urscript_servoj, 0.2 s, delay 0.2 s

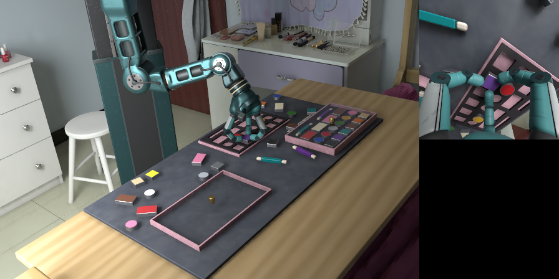R joints -64 -3 108 -18 -69 -152, 258 297 30, 0 0 -100, -79 -61 0, 30, tips 0 -20 133, 22 13 137, -22 13 137. Torso joints 734. Base. Camera 1492 -46 730, -87 16 -47, 23 97 -10
servoj([-1.1241, -0.0460, 1.8806, -0.3192, -1.2082, -2.6527])
rq_move(203)
set_thumb([0.000, -0.020, 0.133])
set_index([0.022, 0.013, 0.137])
set_middle([-0.022, 0.013, 0.137])
set_torso([0.734])
set_base([0.000, 0.000, 0.0000])

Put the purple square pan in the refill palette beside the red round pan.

servoj([-1.1242, -0.0477, 1.8669, -0.3211, -1.1932, -2.6474])
rq_move(230)
set_index([0.013, 0.008, 0.131])
set_middle([-0.013, 0.008, 0.131])
set_base([0.000, 0.000, 0.0002])
